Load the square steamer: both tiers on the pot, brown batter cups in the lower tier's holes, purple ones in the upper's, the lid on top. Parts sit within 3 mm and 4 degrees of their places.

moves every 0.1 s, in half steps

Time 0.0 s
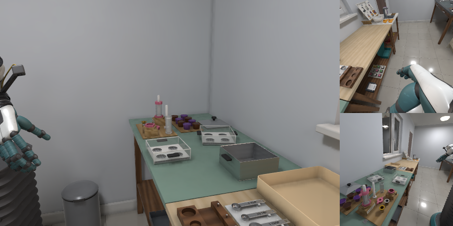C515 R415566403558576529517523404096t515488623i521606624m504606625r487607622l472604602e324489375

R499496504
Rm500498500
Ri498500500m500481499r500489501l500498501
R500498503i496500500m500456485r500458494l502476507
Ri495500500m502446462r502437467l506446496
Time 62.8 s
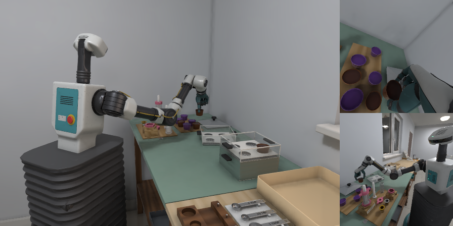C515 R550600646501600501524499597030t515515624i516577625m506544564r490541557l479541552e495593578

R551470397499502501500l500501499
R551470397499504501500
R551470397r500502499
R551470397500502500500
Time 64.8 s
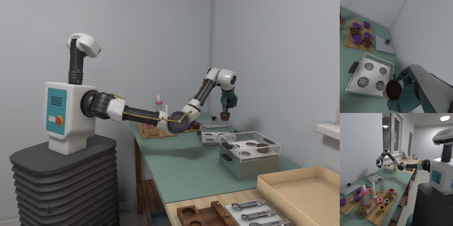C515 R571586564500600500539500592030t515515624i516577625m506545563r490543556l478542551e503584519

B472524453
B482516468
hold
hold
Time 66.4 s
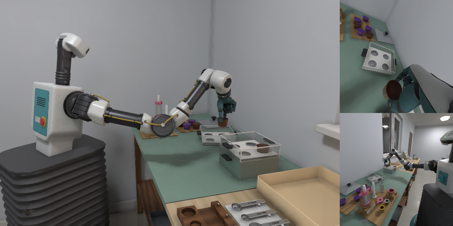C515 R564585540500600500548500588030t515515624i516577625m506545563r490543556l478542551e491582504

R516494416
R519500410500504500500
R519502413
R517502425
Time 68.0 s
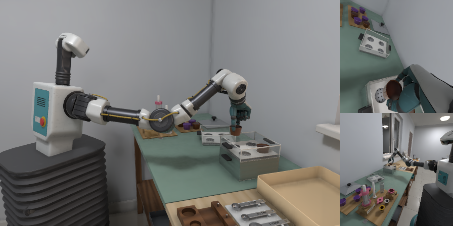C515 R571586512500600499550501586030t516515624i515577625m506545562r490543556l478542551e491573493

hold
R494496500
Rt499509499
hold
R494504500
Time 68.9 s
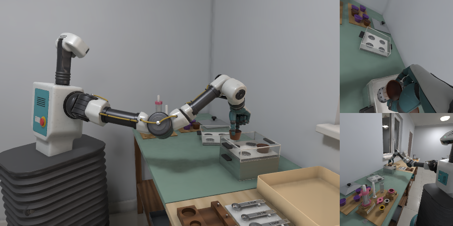C515 R571592512500600500550500586030t515515624i515577625m506545562r490543556l478542551e489577488

R494534500
R494532500
R494528500
R494522500
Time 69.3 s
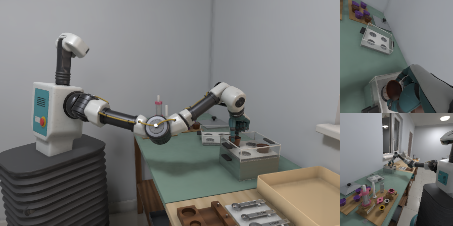C515 R571599512500600500550500586030t515515624i515577625m506545562r490543556l478542551e487580483

R496516499
R496510499
R496506499
hold
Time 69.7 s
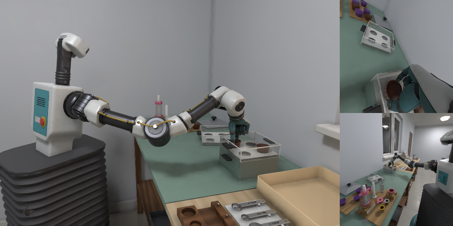C515 R571603512500600500550500586030t515515624i515577625m506545562r490543556l478542551e486581482

R494498500
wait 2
Rt500507499i501493499
Rt500502500i500498500
Rt500499500i500501500
Rt500497500i500503500
Rt500495500i500505500
Rt500493500i500507500m500499505r500498504l500499501
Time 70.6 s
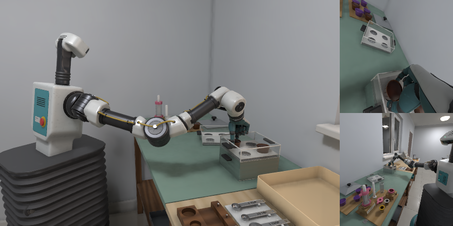C515 R571603512500600500550500586035t514512624i515580625m506545562r490543556l478542551e486581482

Rt500496500m500499506r500499503l501498505
Rm500501507r500498507l500499504
R493492499t501500500m500500506r500499504l500499503
R493468499m500500505r500500504l500500502
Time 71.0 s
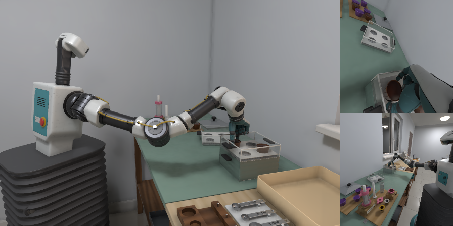C515 R571603512500600500550500586042t515508624i515586625m506544571r490541562l478540556e486581482

R494442503r500500502
R491422521m500500502r500500502l501500502
R486426547501502499500r500500502
R478450576r500500502l500500502
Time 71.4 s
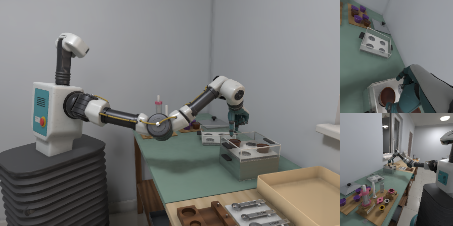C515 R570590516501600501551499586041t515508624i515586625m506544574r490541565l479540558e489578489

R474482597501504499500r500499501
R472504611501504499500l500500501
R473510612501506499500
R472512611503506500500
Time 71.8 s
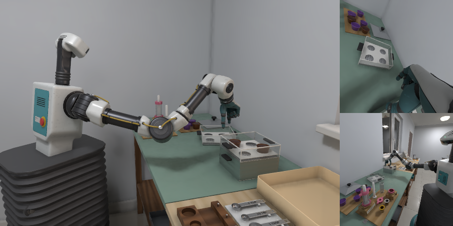C515 R566589537502600501553498585041t515508624i515586625m506544574r490540566l478540559e489585497

R471512608504506498500
R472512611503504497500
R472512611503504497500
R472512611503506497500
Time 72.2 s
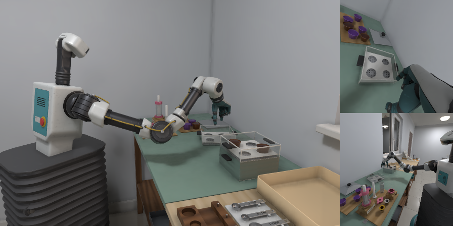C515 R561593559503600503556496583041t515508624i515586625m506544574r490540566l478540559e488592513

R473512610503506497500
R473512610504506498500
R474512608504506498500
R473512610503506497500
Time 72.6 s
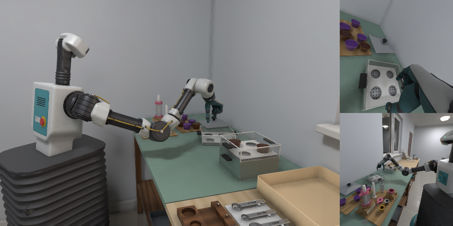C515 R556596581504600505560493580041t515508624i515586625m506544574r490540566l478540559e483596531

R472510611503506497500
R472512611503506497500
R473512610
R473512610501504499500
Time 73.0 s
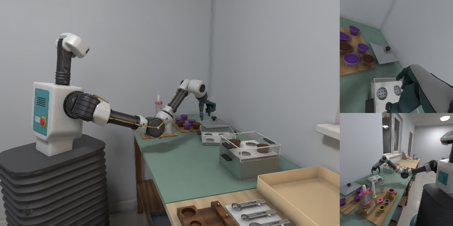C515 R551599604505600507563491577041t515508624i515586625m506544574r490540566l478540559e476596549

R473510610503506497500
R473512610503506497500
R474514608503504497500
R474516605503504497500
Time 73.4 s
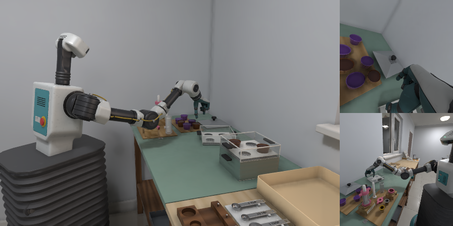C515 R546602626506599508565490575041t515508624i515586625m506544574r490540566l478540559e469590563

R474522600503504497500
R479534577503504497500
R484544551
R491544524501502499500
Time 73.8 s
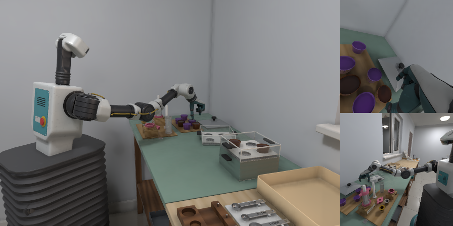C515 R543609643508599509567488574041t515508624i515586625m506544574r490540566l478540559e463583571

R496534507
R497520500
hold
hold
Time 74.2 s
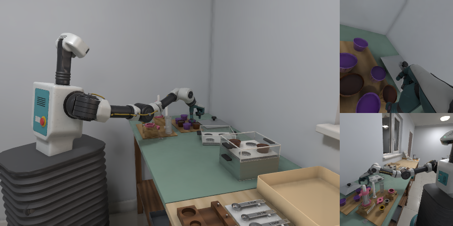C515 R543615644508599509567488573041t515508624i515586625m506544574r490540566l478540559e463585571

hold
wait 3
R498494496
hold
hold
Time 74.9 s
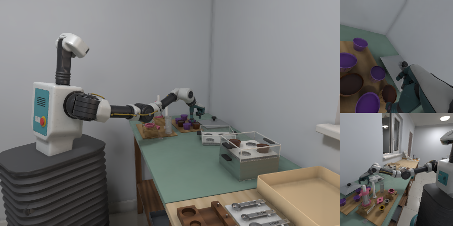C515 R543615644508599509567488573041t515508624i515586625m506544574r490540566l478540559e463585571

hold
R497516497
R497534497
R497540497
R497528497
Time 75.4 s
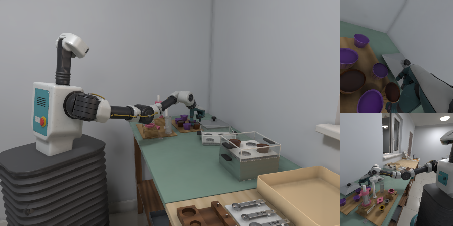C515 R543620644508599509567488573041t515508624i515586625m506544574r490540566l478540559e462587571

R496514496
hold
hold
Rt500505500i501495500
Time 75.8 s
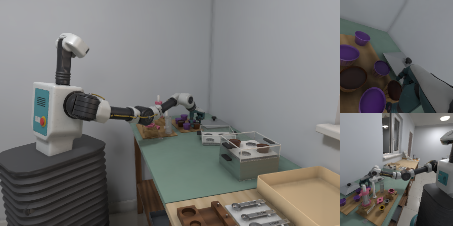C515 R543622643508599509567488573041t515508624i515586625m506544574r490540566l478540559e462588570

hold
Rt500505500i500495500
Rt500504500i500495500
Ri500495500
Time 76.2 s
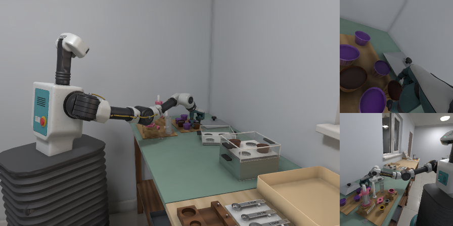C515 R543622643508599509567488573032t515514624i515579626m506544574r490540566l478540559e462588570

Rt500503500i500495500
Rt500501500i500498500
Rt500505499i500495499m500500499r500500499l501500499
R496490499t501509499i501492499m500500497r500500497l501500497
R497466497500502500500
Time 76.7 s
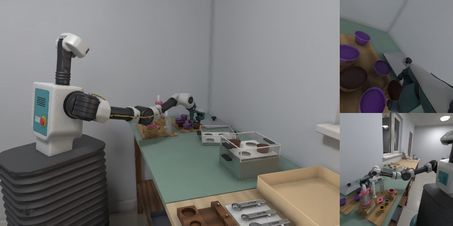C515 R543622643508599509567488573030t515515624i515577625m506544573r490540565l479540558e462588570

R498438493t500510499i501491499m500500497r500500497l501500497
R503424467500510500500t500509499m500500497r500500497
R510424438499516499500m500500497l500500498
R516442408500522500500m500500497r500500497l500500498
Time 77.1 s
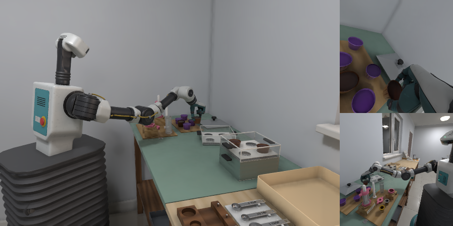C515 R544610637509599508572488569029t515516624i515576625m506544569r490540561l479540555e463589569

R520458395500524500500
R523470386500526500500m500500497r500501497l500501498
R521474388500528500500
R520474386499530501500m500500497l500501498
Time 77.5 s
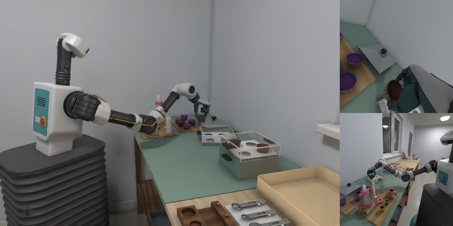C515 R549603616511599507582487555029t515516624i515576625m506544565r490541558l479541552e467598560

R520474386499530501500r499501499
R521474388497532500500
R523476389499532499500m500501499r500501499l500501499
R523474389500534500500
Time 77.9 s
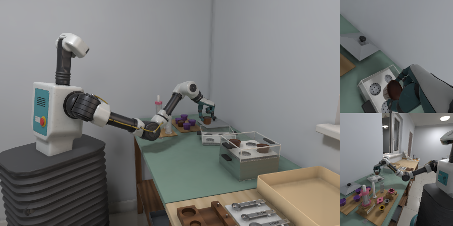C515 R554599593512599504592487536030t515516624i515576625m506544563r490541557l478541551e472603549

R523472386500536500500
R521474388499536501500r499502499
R521474388499536501500
R520474389500534500500
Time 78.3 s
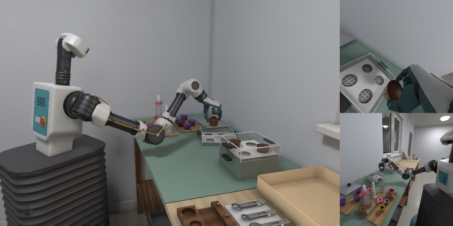C515 R559595571512599502599488512030t515516624i515576625m506545563r490543556l478542550e478603537

R521472388499534499500
R521472388499536499500
R521474388499536501500
R521474388500534500500
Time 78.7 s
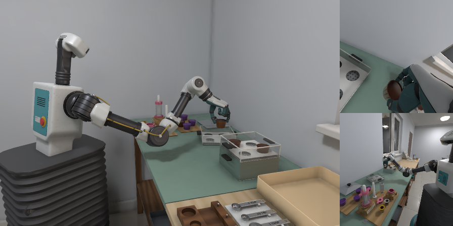C515 R564590548512599498598488487030t515516624i515576625m506545563r489543556l478542550e483600524

R521474391500532500500
R521472388499532499500
R521474391500532500500
R521472388500530500500
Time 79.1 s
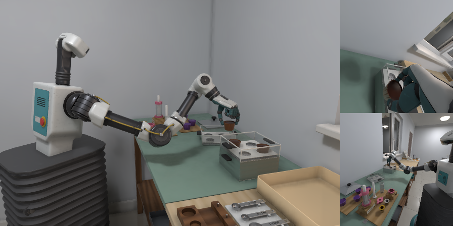C515 R569586525511599496593488466030t515516624i515576625m506545563r489543556l478542550e487595511

R523474389500528500500
R521474388499526499500
R520480395499524499500
R516490408499520499500
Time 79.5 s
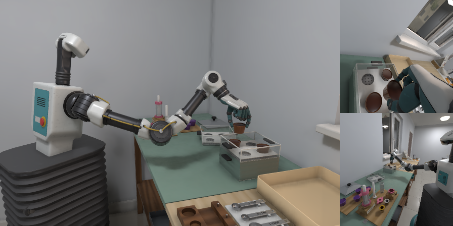C515 R574582503510599494585488449030t515516624i515576625m506545563r489543556l478542550e489588500

R512506423500516500500
R507520449500512500500
R502524472499508499500
R498518490499504499500
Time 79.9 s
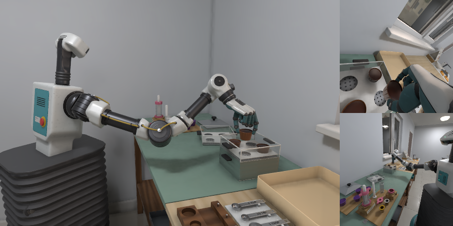C515 R576586491510599493580488442030t515516624i515576625m506545563r489543556l478542550e488587493

hold
hold
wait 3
R496496502
hold
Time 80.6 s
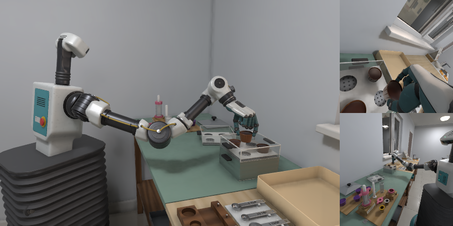C515 R577587491510599493580488441030t515516624i515576625m506545563r489543556l478542550e487588492

hold
hold
R496510499
R497526497
R497536497
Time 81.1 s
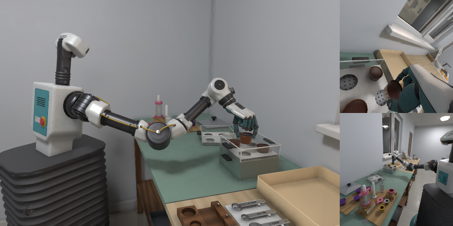C515 R577590491510599493580488441030t515516624i515576625m506545563r489543556l478542550e486589490

R497534500
R497534500
R496532499
R496530499
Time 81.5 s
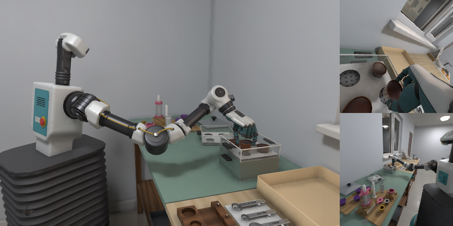C515 R577597491510599493580488441030t515516624i515576625m506545563r489543556l478542550e484591485

R496524499t501509499
R494518500
R497514500
R497508500
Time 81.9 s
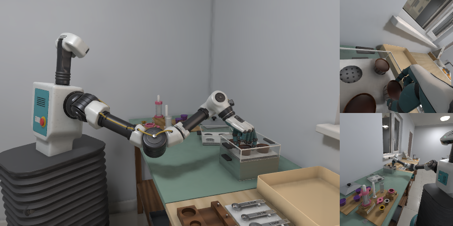C515 R577602491510599493580487441030t515516624i515576625m506545563r489543556l478542550e483592483

R497504500
hold
hold
Rt501505500i500496500
Rt499500500i500499500
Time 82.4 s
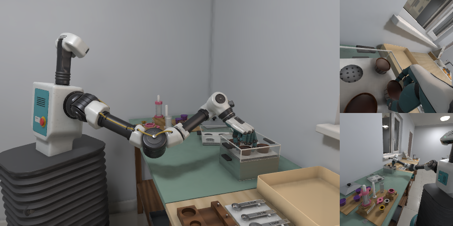C515 R577603491510599493580488441030t516516624i515577625m506545563r489543556l478542550e483592483

Rt500498500i500502500
Rt500496500i500504500
Rt500493500i500508500m500499503r500499502l500499501
Rm500499507r501496504l501498505
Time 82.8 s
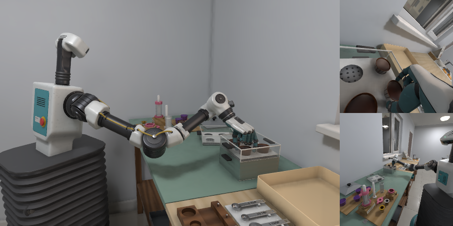C515 R577603491510599493580488441039t515510624i515583626m506544565r490542557l478541551e483592483

Rt500497500i500504500m500498507r500499505l500499504
R496496499m500500506r500499503l500500504
R496482499m500500504r500501504l501499504
R496454499m500500503
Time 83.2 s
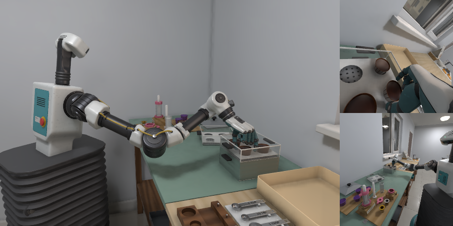C515 R577602491510599493580488441041t515508624i515586626m506543573r490541562l478540557e483592483

R492430512501496501500m500500502r500501503l501499503
R484418534501490501500r500500502
R475434561503484500500
R464464587503478500500r500499501
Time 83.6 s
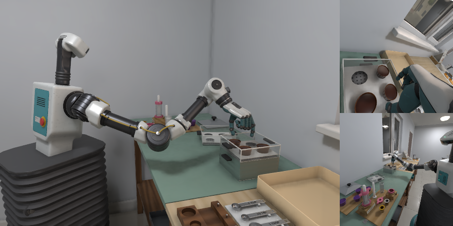C515 R574588500510599495584489448041t515508624i515586626m506543574r490541565l479539559e486590491

R459492601504476501500r500499501
R457504609506472503500
R460508608507470501500
R460508608507470501500
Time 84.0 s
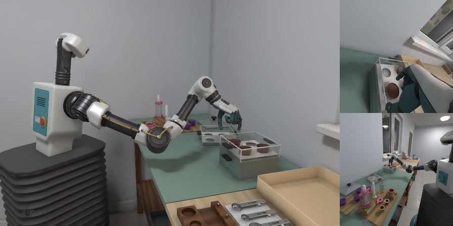C515 R566590521510600500593491465041t515508624i515586626m506543574r490540566l479539559e486596498

R459508607507468501500
R459508607507466501500
R459508607507464501500
R460508608507464501500
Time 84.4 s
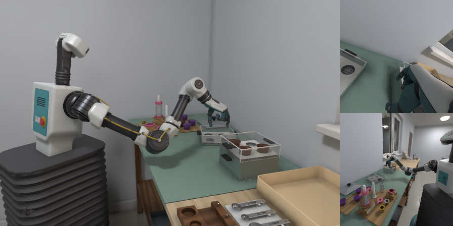C515 R558592544508599507599493487041t515508624i515586626m506543574r490540566l479539559e484602509

R460508608507464501500
R462508607509462503500
R462508607509462503500
R460508606507462501500
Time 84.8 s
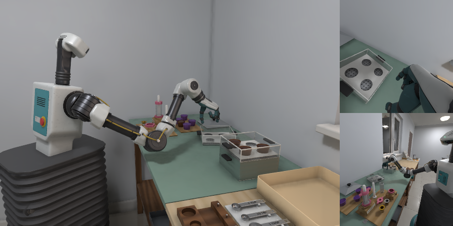C515 R551595566504599513599495513041t515508624i515586626m506543574r490540566l479539559e480606522

R457510609507462501500
R460508608509462503500
R460506608509462503500
R460508608507462501500
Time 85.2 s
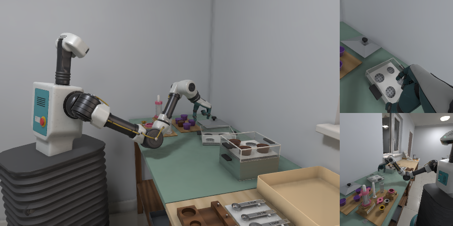C515 R543597588498598518592495538041t515508624i515586626m506543574r490540566l479539559e475608536

R460508608507462501500
R460510608507462501500
R460508608507464501500
R462508607507466501500
